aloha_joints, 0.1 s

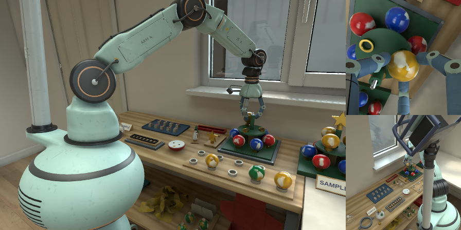R joints 31 47 70 6 55 -26, 517 -324 139, 1 0 -100, 99 -14 1, 44, tips 0 -30 146, 25 15 146, -26 16 146. Torso joints 267. Base. Camera -394 -516 450, 79 52 -32, 54 -84 -4
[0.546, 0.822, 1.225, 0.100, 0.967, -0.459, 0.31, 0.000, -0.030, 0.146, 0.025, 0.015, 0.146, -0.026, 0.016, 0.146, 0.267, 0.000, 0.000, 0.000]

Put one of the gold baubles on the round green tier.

[0.545, 0.830, 1.226, 0.101, 0.959, -0.459, 0.20, 0.000, -0.016, 0.142, 0.011, 0.007, 0.140, -0.010, 0.005, 0.139, 0.267, 0.000, 0.000, 0.000]
